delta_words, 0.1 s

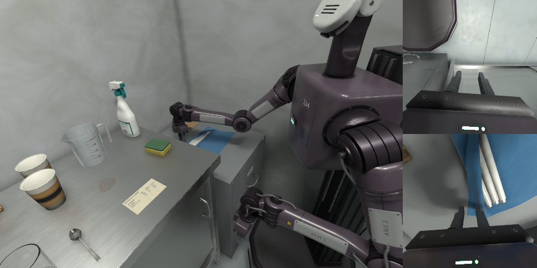R -175 664 977, 0 100 0, 58 0 -82, 26. L 89 780 437, -17 98 -6, -58 -15 -80, 40. Base. Camera 1401, -5 54 84, 100 9 0

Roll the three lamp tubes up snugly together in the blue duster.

R down 10 tipnear 1 cw 2 tipright 1 L right 0 B500500500
